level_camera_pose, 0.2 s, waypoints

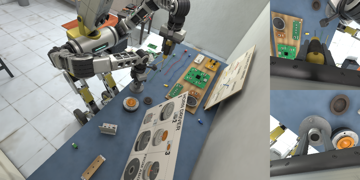R 80 675 603, 0 100 0, 38 0 -92, 33. L 208 446 642, 0 100 0, -81 0 59, 32. Base. Camera 1538, 8 77 64, 99 -10 0
R520669401500600500538500408033 L552611411500600500419500559032 B500500500

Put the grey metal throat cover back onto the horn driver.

R518663396500600500538500408024 L552611411500600500419500559018
